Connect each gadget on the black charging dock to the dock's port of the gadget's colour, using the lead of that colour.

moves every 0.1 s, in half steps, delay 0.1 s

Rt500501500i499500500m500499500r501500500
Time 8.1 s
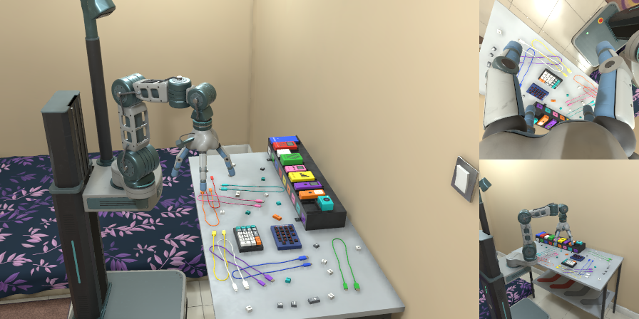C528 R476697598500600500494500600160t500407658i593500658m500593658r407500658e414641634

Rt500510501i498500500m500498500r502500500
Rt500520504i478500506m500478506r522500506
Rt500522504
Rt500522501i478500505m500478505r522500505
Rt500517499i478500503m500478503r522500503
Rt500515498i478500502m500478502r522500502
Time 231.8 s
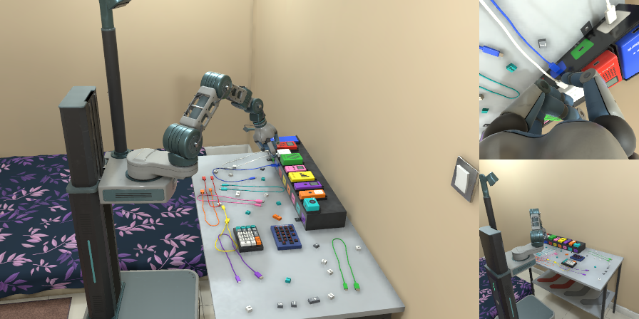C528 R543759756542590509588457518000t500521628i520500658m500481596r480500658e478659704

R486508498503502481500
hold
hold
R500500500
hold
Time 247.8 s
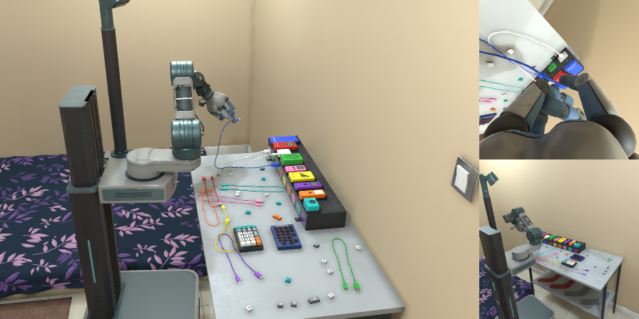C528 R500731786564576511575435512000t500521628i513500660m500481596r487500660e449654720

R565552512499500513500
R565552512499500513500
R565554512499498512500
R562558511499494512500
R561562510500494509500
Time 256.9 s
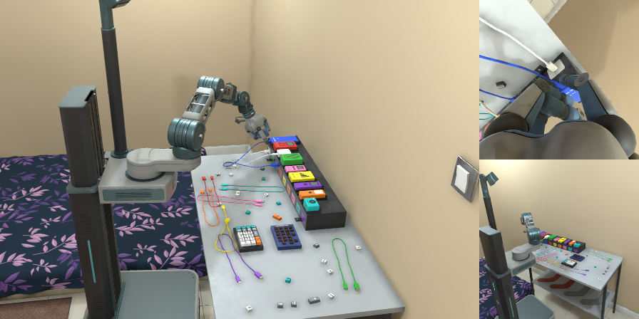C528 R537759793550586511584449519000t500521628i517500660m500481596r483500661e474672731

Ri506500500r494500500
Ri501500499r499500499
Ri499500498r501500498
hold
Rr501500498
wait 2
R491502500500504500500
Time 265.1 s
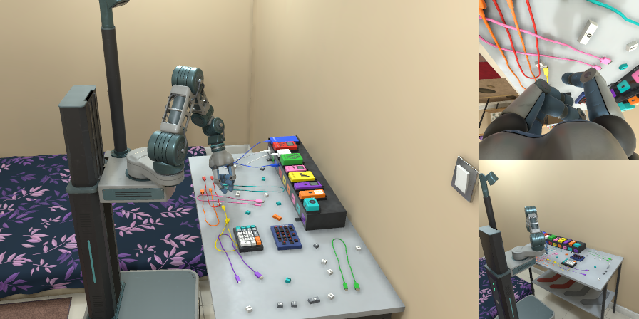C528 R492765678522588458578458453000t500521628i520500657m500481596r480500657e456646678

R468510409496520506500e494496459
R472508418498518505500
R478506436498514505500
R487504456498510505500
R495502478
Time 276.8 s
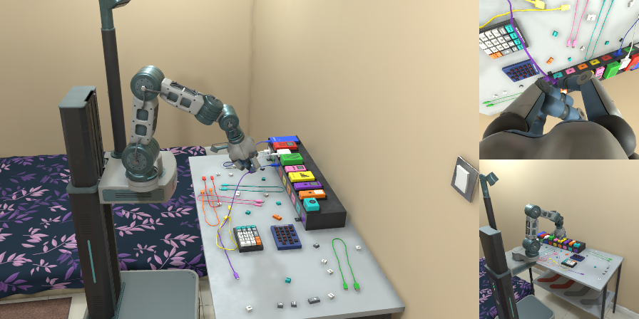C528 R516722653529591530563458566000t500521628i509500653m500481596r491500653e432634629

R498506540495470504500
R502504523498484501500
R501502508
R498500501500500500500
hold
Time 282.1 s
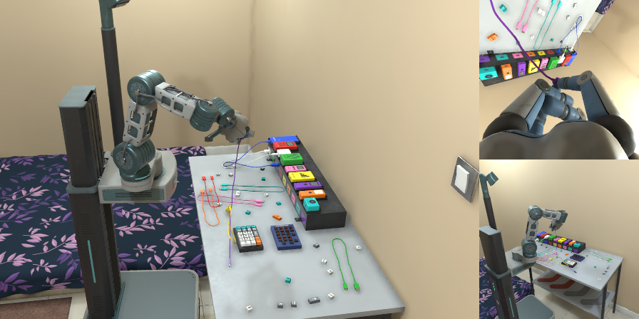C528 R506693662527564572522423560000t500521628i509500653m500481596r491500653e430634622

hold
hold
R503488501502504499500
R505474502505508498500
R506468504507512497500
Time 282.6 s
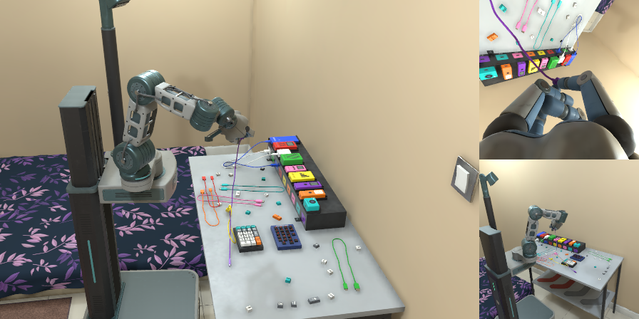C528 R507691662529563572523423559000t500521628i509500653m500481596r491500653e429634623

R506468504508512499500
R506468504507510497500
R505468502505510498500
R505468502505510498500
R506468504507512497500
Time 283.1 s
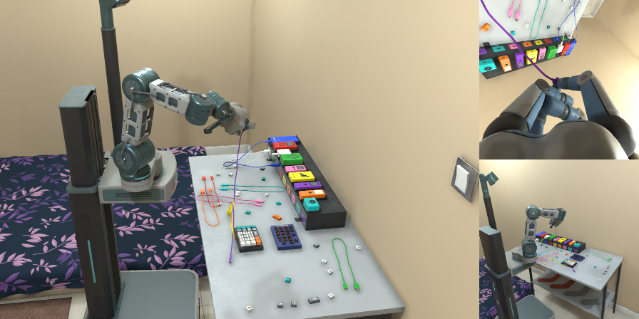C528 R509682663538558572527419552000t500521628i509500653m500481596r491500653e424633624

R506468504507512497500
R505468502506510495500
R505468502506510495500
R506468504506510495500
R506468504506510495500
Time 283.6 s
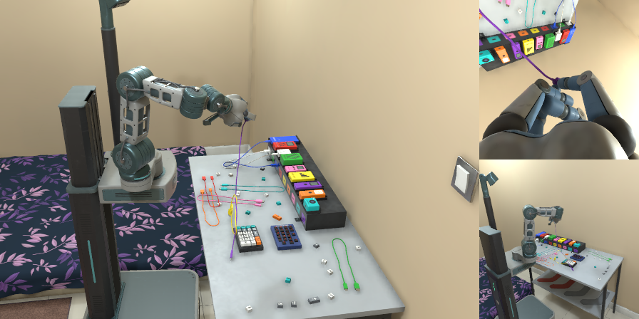C528 R510674663547552571528415544000t500521628i509500653m500481596r491500653e419632627

R506468504506512495500
R506470504505510498500
R503472503505508498500
R503484501503506497500
hold
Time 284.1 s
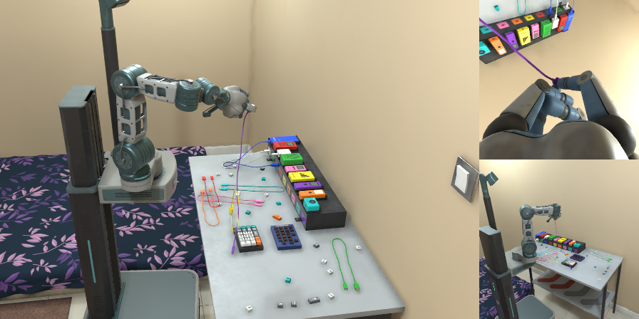C528 R512666664555547569529412537000t500521628i509500653m500481596r491500653e415632629

hold
R501500502
hold
hold
hold
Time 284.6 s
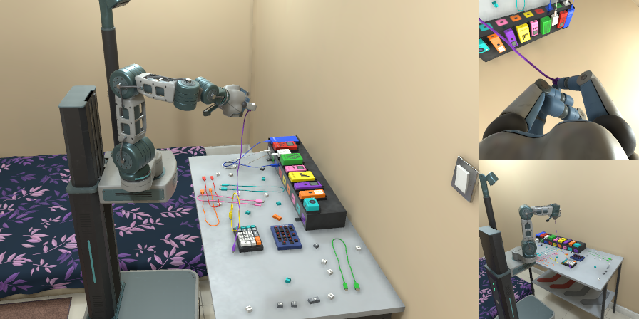C528 R512666664555547569529412537000t500521628i509500653m500481596r491500653e415632629

hold
hold
hold
R502486499502502499500e497502493
R504472498504504498500
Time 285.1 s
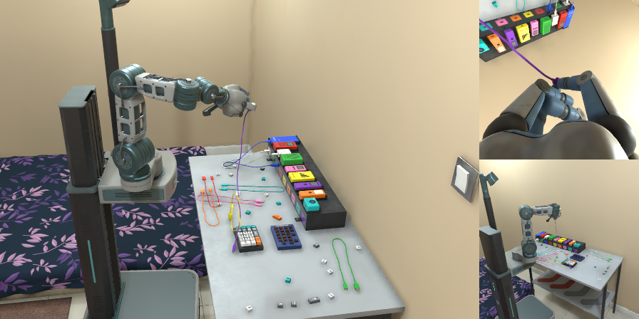C528 R512666664555547569529412537000t500521628i509500653m500481596r491500653e414632628

R502466499505506496500
R504466498506506495500
R504468498506506495500
R504468498505506496500
R504466500505506496500
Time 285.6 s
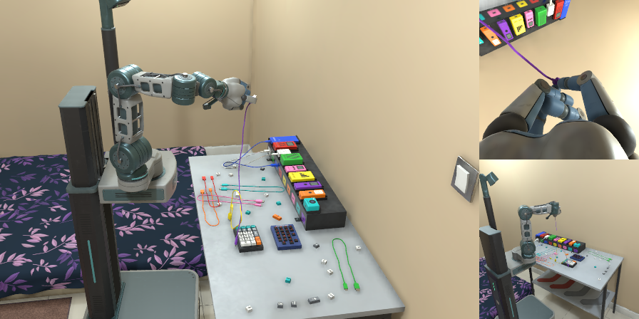C528 R513657664561541568527409531000t500521628i509500653m500481596r491500653e412632629

R504466500505506496500
R504468498505506496500
R504468498505504496500
R504468498505504496500
R502472499505504496500
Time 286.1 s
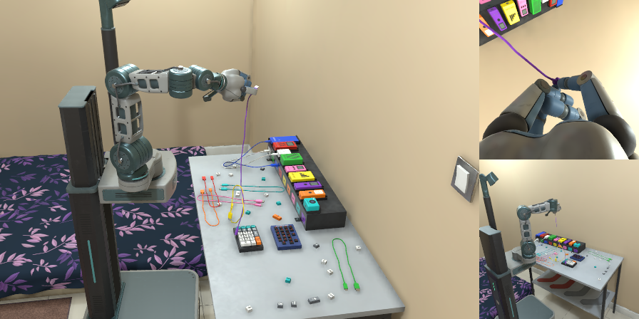C528 R514648664565536567525407526000t500521628i509500653m500481596r491500653e411632630

R500482500503504497500
hold
hold
hold
hold
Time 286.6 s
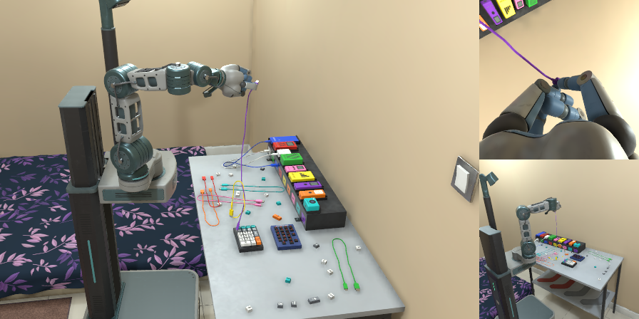C528 R515645663567534566524406524000t500521628i509500653m500481596r491500653e410632630

hold
hold
hold
hold
hold
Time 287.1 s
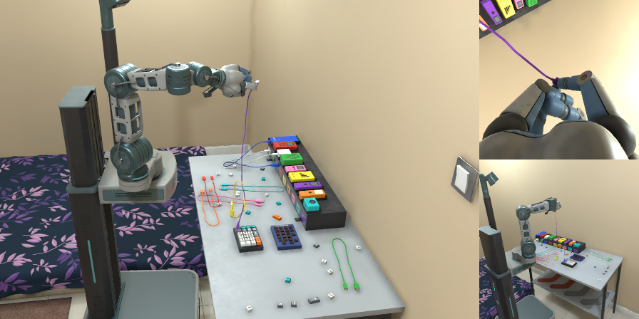C528 R515645663567534566524406524000t500521628i509500653m500481596r491500653e410632630

hold
hold
hold
hold
hold
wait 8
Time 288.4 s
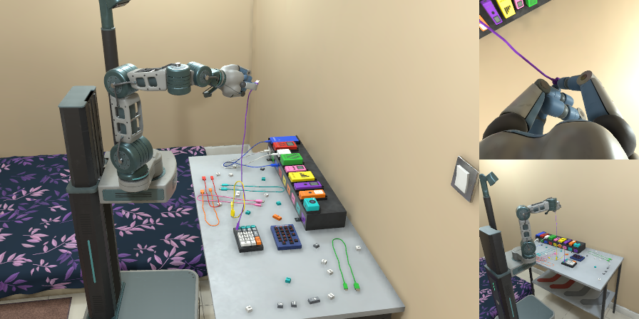C528 R515645663567534566524406524000t500521628i509500653m500481596r491500653e410632630

R496490502502500499500
R493478503
R488474503503500497500
R489474505
R488474503503500497500
R490474502503500497500
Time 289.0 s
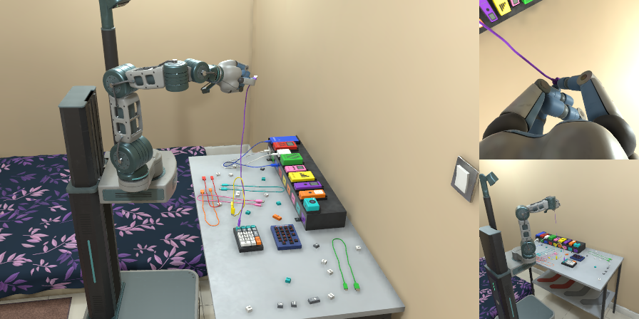C528 R512639664568532566523405522000t500521628i509500653m500481596r491500653e408632631

R490474502503500497500
R491474504503500497500
R491476504
R490478502504498498500
R494486501
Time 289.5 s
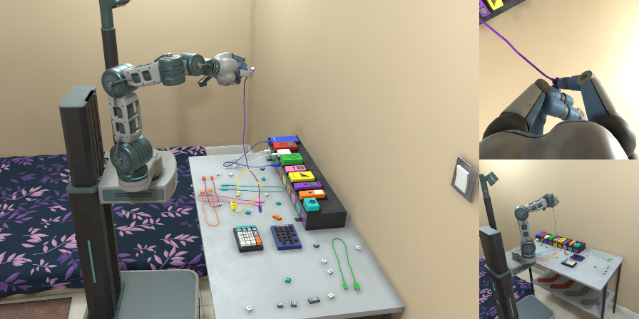C528 R510632665569528567520404520000t500521628i509500653m500481596r491500653e407632631

hold
R501500502
hold
hold
hold
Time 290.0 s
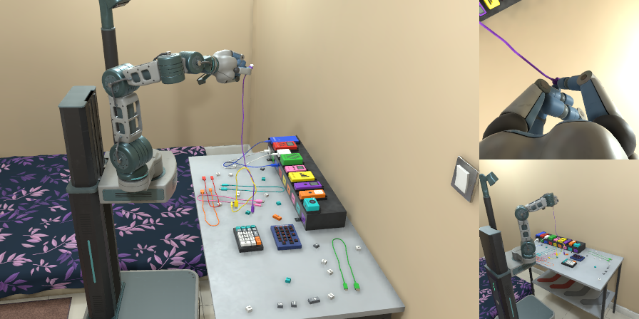C528 R509631665568527568520404519000t500521628i509500653m500481596r491500653e408632631

hold
hold
hold
hold
hold
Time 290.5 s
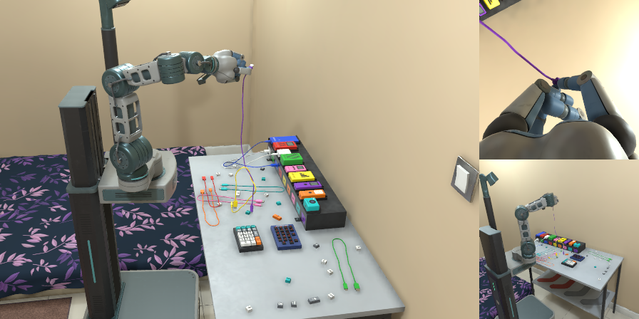C528 R509631665568527568520404519000t500521628i509500653m500481596r491500653e408632631

hold
hold
hold
hold
hold
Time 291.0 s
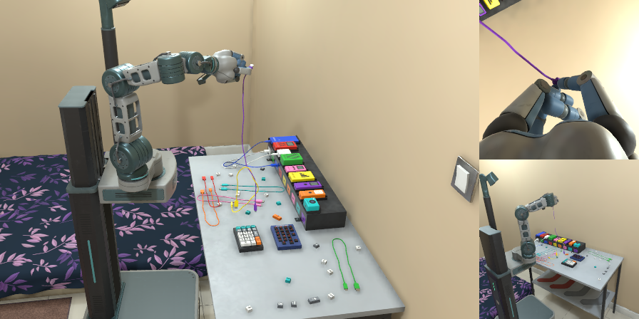C528 R509631665568527568520404519000t500521628i509500653m500481596r491500653e408632631

hold
hold
hold
hold
hold
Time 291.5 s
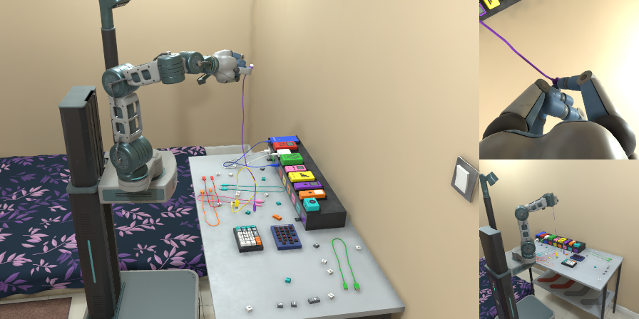C528 R509631665568527568520404519000t500521628i509500653m500481596r491500653e408632631

hold
hold
hold
hold
R493486503499502498500
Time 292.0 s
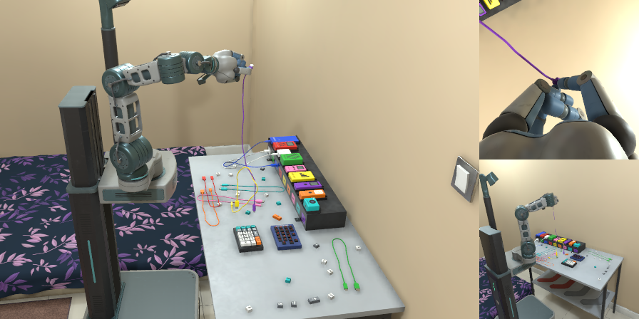C528 R509631665568527568520404519000t500521628i509500653m500481596r491500653e408632631

R485472507
R476458511501500497500
R473450512504500498500
R471448513504500498500e490498493
R471450513503500497500
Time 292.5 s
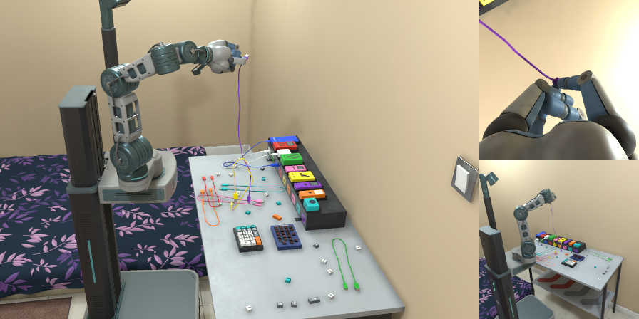C528 R503620668569526567518403518000t500521628i509500653m500481596r491500653e406632632

R481468506
hold
R503500501
hold
hold
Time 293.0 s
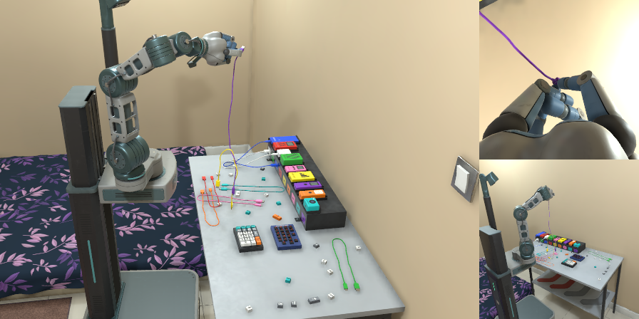C528 R501616669570524568517403517000t500521628i509500653m500481596r491500653e405632631

hold
hold
R502500499
hold
hold
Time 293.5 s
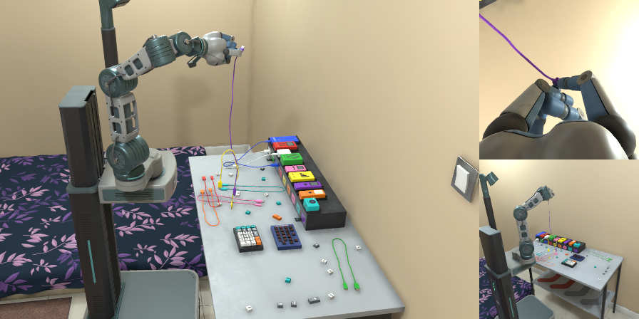C528 R501616669570524568517403517000t500521628i509500653m500481596r491500653e405632631

hold
hold
hold
hold
hold
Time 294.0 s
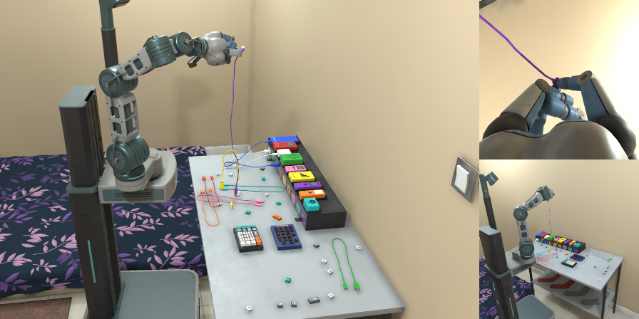C528 R501616669570524568517403517000t500521628i509500653m500481596r491500653e405632631

hold
hold
hold
hold
hold
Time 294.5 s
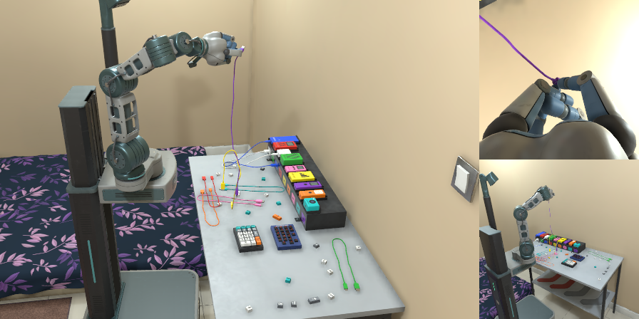C528 R501616669570524568517403517000t500521628i509500653m500481596r491500653e405632631

hold
hold
hold
hold
hold
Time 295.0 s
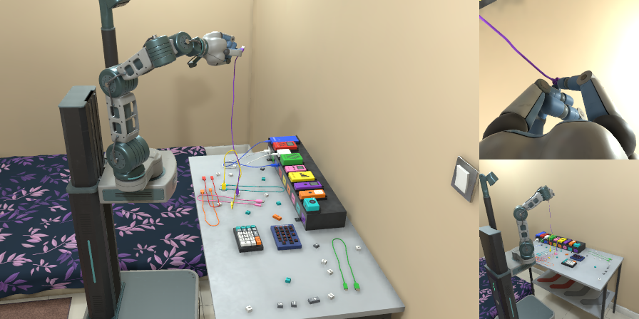C528 R501616669570524568517403517000t500521628i509500653m500481596r491500653e405632631

hold
hold
hold
hold
hold
R505484496504500498500
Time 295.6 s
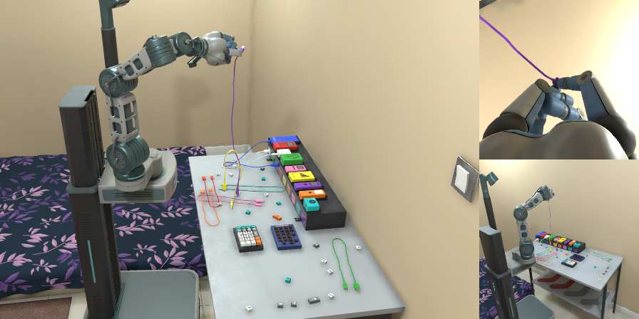C528 R501616669570524568517403517000t500521628i509500653m500481596r491500653e405632631

R511466491505500496500
R516456486506500493500
R518454485507498492500
R514456487507498492500
R512460488507500492500e529506476
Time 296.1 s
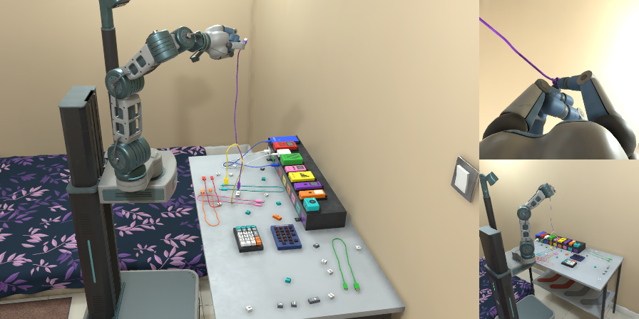C528 R504607666570517569512402512000t500521628i509500653m500481596r491500653e414632627

R507474492e516504482
hold
hold
hold
hold
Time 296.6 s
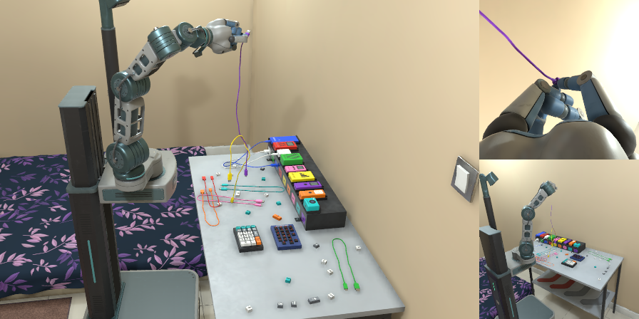C528 R506602665571514569510401510000t500521628i509500653m500481596r491500653e416633624

hold
hold
hold
hold
hold
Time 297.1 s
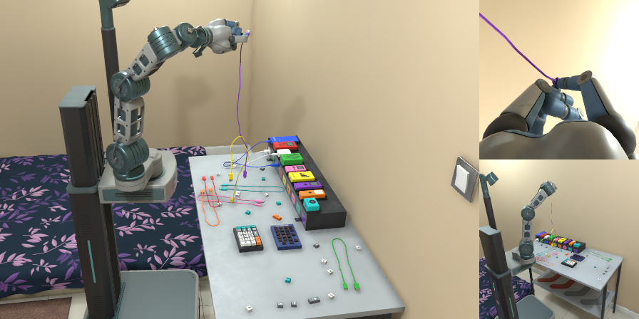C528 R506602665571514569510401510000t500521628i509500653m500481596r491500653e416633624

hold
hold
hold
hold
hold
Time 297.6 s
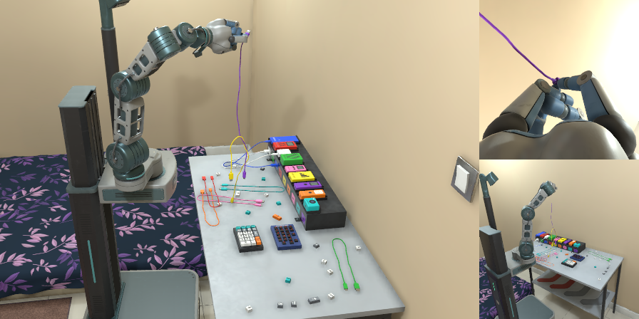C528 R506602665571514569510401510000t500521628i509500653m500481596r491500653e416633624

hold
hold
R500518511497506503500
R505538526495512504500
R522538554497512503500
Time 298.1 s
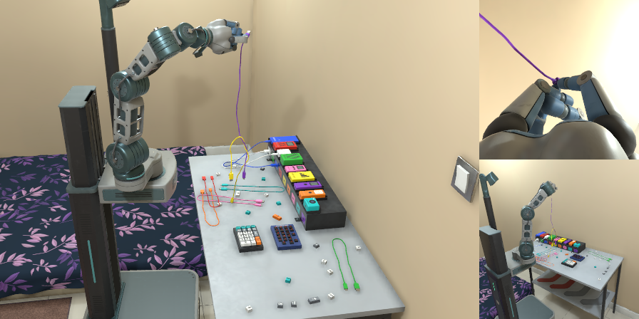C528 R506604665572515568511401510000t500521628i509500653m500481596r491500653e414632626

R547530565499510503500
R572520523
R571508468498504501500
R525500429
R470500428
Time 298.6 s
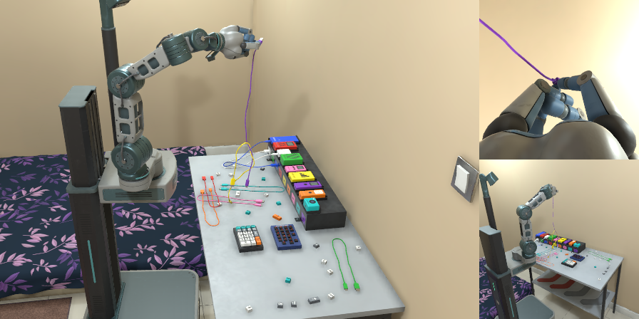C528 R520610669576518563514402511000t500521628i509500653m500481596r491500653e415632628

R428498476
R427498533
R476500572
R531502574
R572502523
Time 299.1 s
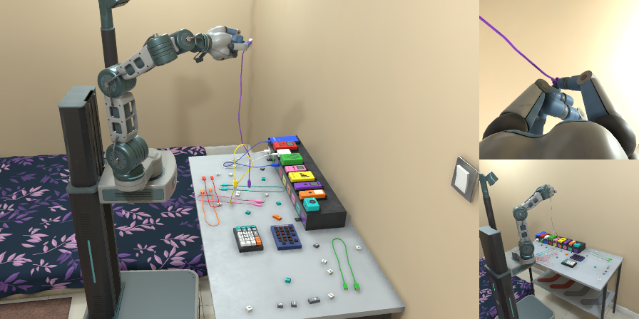C528 R509610672576517563513401511000t500521628i509500653m500481596r491500653e406632631

R576500468
R525500429
R469500426
R427498474
R425498534
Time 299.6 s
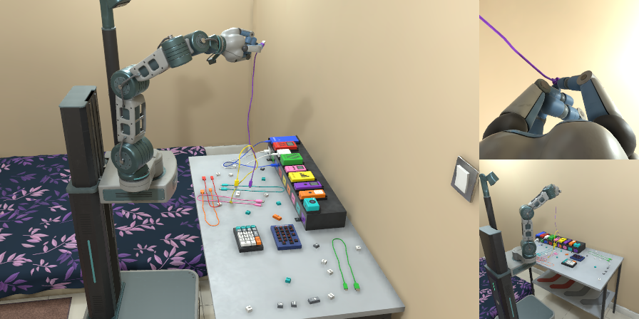C528 R514610662576517562513401511000t500521628i509500653m500481596r491500653e411632629

R476500574
R533500573
R572502524
R574502469
R523500430
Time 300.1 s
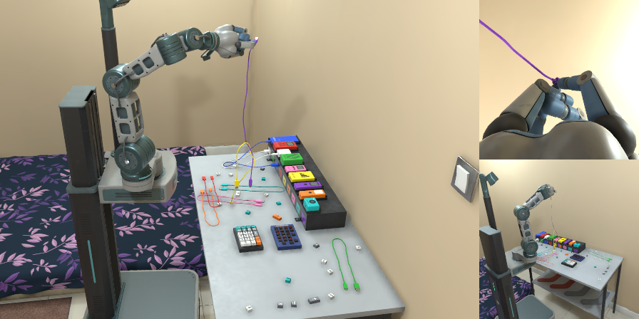C528 R517610673576518563514402511000t500521628i509500653m500481596r491500653e414632630

R468500424
R427498474
R423498528e424500521
R449500538
hold
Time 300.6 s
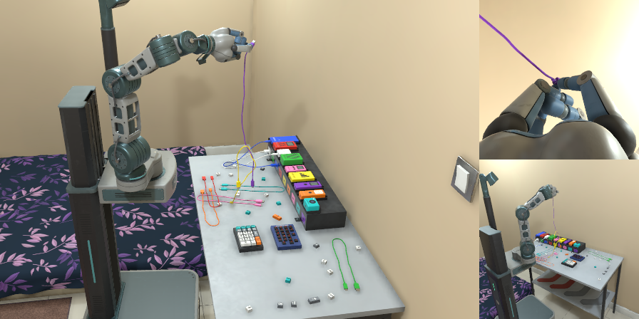C528 R507610667576517562513401511000t500521628i509500653m500481596r491500653e403632631

hold
hold
hold
hold
R500500500
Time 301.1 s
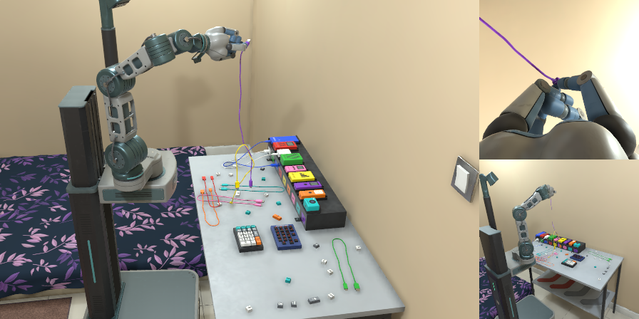C528 R506610667576517562513402511000t500521628i509500653m500481596r491500653e403632631

hold
hold
hold
hold
hold
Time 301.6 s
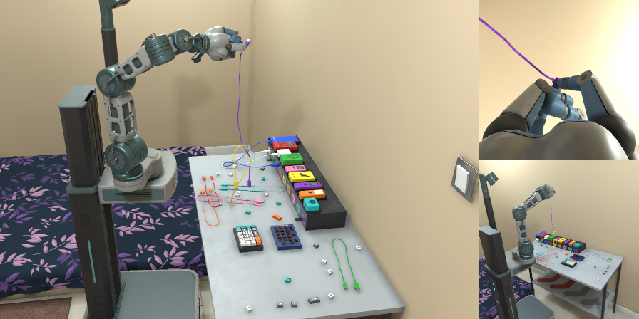C528 R506610667576517562513402511000t500521628i509500653m500481596r491500653e403632632

hold
hold
hold
hold
hold
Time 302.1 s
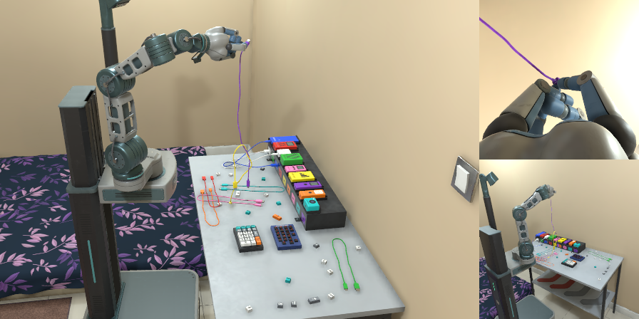C528 R506610667576517562513402511000t500521628i509500653m500481596r491500653e403632632

hold
hold
hold
hold
hold
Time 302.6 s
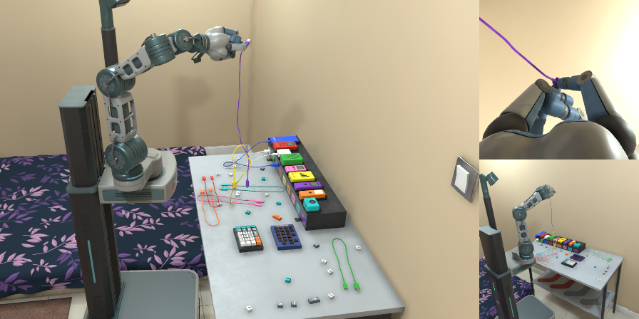C528 R506610667576517562513402511000t500521628i509500653m500481596r491500653e403632632

hold
hold
hold
R501484502501500497500
R502470504503500497500
